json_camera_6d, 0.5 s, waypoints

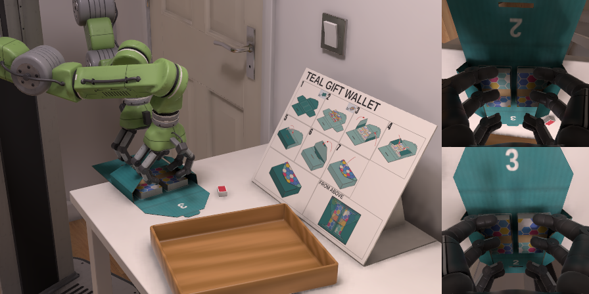R -134 71 1585, -7 86 51, -84 23 -50, 44, tips 18 -30 131, 18 30 130, -18 29 130, -18 -30 131. L -185 36 1663, 8 95 29, 83 -23 50, 43, tips 18 30 131, 18 -30 131, -18 -30 130, -18 29 130. Base. Camera 747, -1 -91 -41
{"right": {"position": [-0.134, 0.071, 1.585], "rotation": [0.544, 0.461, -0.701, -0.836, 0.228, -0.499], "gripper": 0.044, "thumb": [0.018, -0.030, 0.131], "index": [0.018, 0.030, 0.130], "middle": [-0.018, 0.029, 0.130], "ring": [-0.018, -0.030, 0.131]}, "left": {"position": [-0.185, 0.036, 1.663], "rotation": [-0.544, -0.204, 0.814, 0.835, -0.229, 0.501], "gripper": 0.043, "thumb": [0.018, 0.030, 0.131], "index": [0.018, -0.030, 0.131], "middle": [-0.018, -0.030, 0.130], "ring": [-0.018, 0.029, 0.130]}, "base": [0.000, 0.000, 0.000]}

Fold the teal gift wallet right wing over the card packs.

{"right": {"position": [-0.142, 0.078, 1.582], "rotation": [0.536, 0.463, -0.706, -0.834, 0.164, -0.526], "gripper": 0.044, "thumb": [0.018, -0.030, 0.131], "index": [0.018, 0.030, 0.130], "middle": [-0.018, 0.031, 0.131], "ring": [-0.018, -0.030, 0.131]}, "left": {"position": [-0.176, 0.039, 1.671], "rotation": [-0.537, -0.208, 0.818, 0.832, -0.290, 0.473], "gripper": 0.044, "thumb": [0.018, 0.030, 0.131], "index": [0.018, -0.030, 0.131], "middle": [-0.018, -0.029, 0.131], "ring": [-0.018, 0.030, 0.131]}, "base": [0.000, 0.000, 0.000]}
